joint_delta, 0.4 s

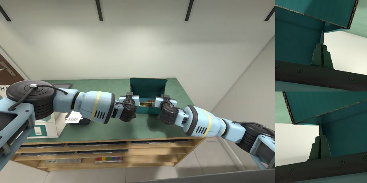R joints 68 40 -74 116 -9 -85 88, 570 -206 1005, 92 -20 -33, 23 97 5, 2. L joints 106 12 -117 98 10 -75 116, 602 5 1008, 94 -8 -32, 7 100 -4, 2. Torso joints 486. Base. Head -4 40. Camera 139 -6 1418, 76 -6 -64, -7 -100 0

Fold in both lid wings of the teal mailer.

R458520445483333554551498 L462499436496341471565498 T501 B500500500 E499500
